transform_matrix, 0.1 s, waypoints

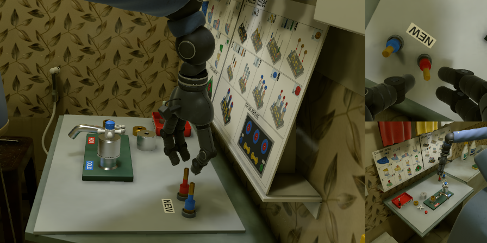R 749 -167 107, 3 16 -99, -75 66 8, 30, tips 0 -27 177, 15 26 178, -15 25 178. Camera 816 -1072 510, -9 94 -33, 99 13 10
matrix: -0.665 -0.747 0.030 0.749 -0.734 0.660 0.159 -0.167 -0.139 0.084 -0.987 0.107; gripper: 0.030; thumb: 0.000 -0.027 0.177; index: 0.015 0.026 0.178; middle: -0.015 0.025 0.178

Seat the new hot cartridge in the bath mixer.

matrix: -0.685 -0.727 0.037 0.749 -0.715 0.681 0.157 -0.166 -0.139 0.081 -0.987 0.093
